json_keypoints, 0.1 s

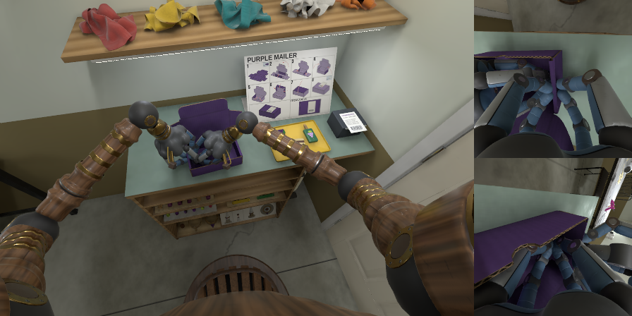R 601 99 884, -3 74 -67, 60 55 58, 0, tips 0 -9 179, 9 0 179, -2 8 179, -11 -2 179. L 598 127 922, 9 -28 -96, -76 60 -24, 13, tips 0 22 171, 13 -1 167, 1 -11 166, -17 9 169. Base. Head -7 57. Camera 105 -8 1643, 53 -7 -84, -13 -99 0
{"right": {"points": [605.3, 10.2, 964.7, 595.2, 93.7, 878.5, 607.1, 104.8, 890.1], "thumb": [0.0, -9.3, 178.8], "index": [8.7, -0.1, 179.3], "middle": [-1.7, 7.5, 179.2], "ring": [-10.7, -1.6, 179.0]}, "left": {"points": [587.5, 160.6, 1037.2, 585.2, 137.0, 918.4, 610.7, 117.1, 926.5], "thumb": [0.0, 21.8, 170.8], "index": [12.8, -0.9, 167.1], "middle": [0.8, -11.1, 166.2], "ring": [-17.0, 9.2, 169.1]}, "base": [0.0, 0.0, 0.000], "head": [-0.128, 0.998]}

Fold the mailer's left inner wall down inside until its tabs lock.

{"right": {"points": [608.8, 7.2, 965.0, 595.7, 88.2, 876.8, 607.1, 100.0, 888.3], "thumb": [0.0, 20.9, 156.6], "index": [-33.9, 1.0, 143.5], "middle": [-0.2, -34.9, 143.2], "ring": [31.1, -0.9, 143.9]}, "left": {"points": [587.9, 158.2, 1035.7, 571.4, 145.8, 912.4, 625.2, 103.8, 929.5], "thumb": [0.0, 36.9, 178.9], "index": [36.5, 0.0, 178.7], "middle": [-0.2, -36.7, 178.8], "ring": [-36.0, 2.1, 178.6]}, "base": [-0.1, 0.1, 0.000]}
